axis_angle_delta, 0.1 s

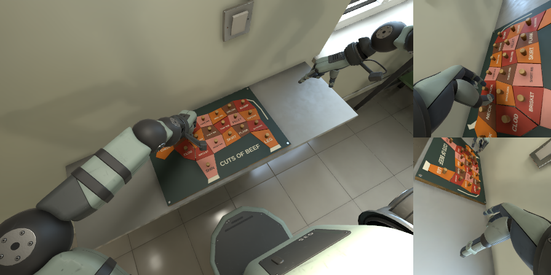R 476 -392 118, 0 0 -100, 62 78 0, 61, tips 13 -11 103, 12 89 104, 6 37 62, -9 34 55. L 525 56 87, 0 -2 -100, -78 63 -1, 14, tips 12 -21 104, 13 -58 106, 6 -37 62, -8 -34 55. Base. Camera 231 108 649, 40 -13 -91, -44 -90 -6

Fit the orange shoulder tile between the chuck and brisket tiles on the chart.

right position: 0.0 0.0 0.0; gripper: 6.1; thumb: 0.0 0.0 0.0; index: 0.0 0.0 0.0; middle: 0.0 0.0 -0.1; ring: 0.0 0.0 -0.1
left position: -0.6 2.4 2.0; rotation: 0.20 0.96 0.21 0.1; gripper: 2.5; thumb: 0.0 1.0 0.0; index: 0.0 -0.9 0.0; middle: 0.0 0.0 0.0; ring: 0.0 0.0 0.0
base: 0.0 0.0 0.0
